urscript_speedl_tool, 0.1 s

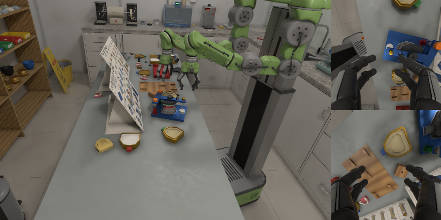R 29 577 1316, 0 100 1, -45 1 -89, 91, tips 18 -54 147, 18 53 147, -18 53 147, -18 -53 147. L 153 529 1076, 1 100 0, -100 1 3, 49, tips 18 35 147, 18 -30 146, -18 -30 146, -18 30 146. Base. Camera 710, 3 54 84, 100 -5 0

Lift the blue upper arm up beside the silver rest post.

speedl(in_tool([0.000, 0.000, 0.000, 0.00, 0.00, 0.00]), a=5) # right
rq_move(71) # right
set_thumb([0.000, 0.000, 0.000]) # right
set_index([0.000, 0.000, 0.000]) # right
set_middle([0.000, 0.000, 0.000]) # right
set_ring([0.000, 0.000, 0.000]) # right
speedl(in_tool([-0.008, 0.047, -0.011, 0.05, 0.04, -0.73]), a=5) # left
rq_move(151) # left
set_thumb([0.000, 0.000, 0.000]) # left
set_index([0.000, 0.000, 0.000]) # left
set_middle([0.000, 0.000, 0.000]) # left
set_ring([0.000, 0.000, 0.000]) # left
set_base([0.000, 0.000, 0.00])
